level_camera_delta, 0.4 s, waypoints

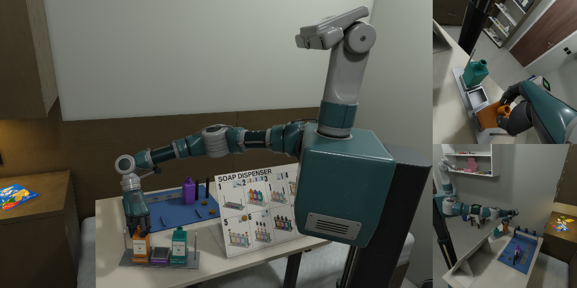R -227 615 766, -4 100 -3, 53 -1 -85, 25, tips 15 27 124, 24 67 125, 6 67 125, -10 41 60, -21 40 55. Base. Camera 741, 2 36 93, 100 -5 0

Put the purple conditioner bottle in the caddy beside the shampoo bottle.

R500491501500500500509t500493501i500506501m500507501r500500505l500500503 B500500500
